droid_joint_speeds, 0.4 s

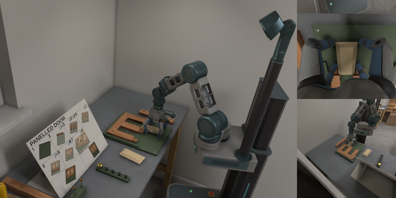R joints -65 107 29 114 0 36 -69, 399 -89 829, 0 0 -100, 89 47 0, 95, tips 0 -57 157, 60 0 157, 0 57 157, -57 0 157. Torso joints 577. Base. Camera 418 1279 1850, 3 -86 -51, -99 -9 10

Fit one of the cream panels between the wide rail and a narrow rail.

[-0.07, 0.16, -0.30, 0.19, -0.12, -0.07, 0.31, 0.40, 0.000, 0.000, 0.000, -0.007, 0.000, 0.002, 0.000, 0.000, 0.000, 0.000, 0.000, 0.000, 0.000, 0.000, 0.000, 0.000]
